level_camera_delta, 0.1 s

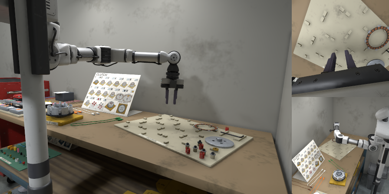R 135 158 941, -1 100 0, 100 1 0, 28. Base. Camera 299, 1 14 99, 100 -4 0

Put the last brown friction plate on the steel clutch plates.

R555503494500502499500 B500500500
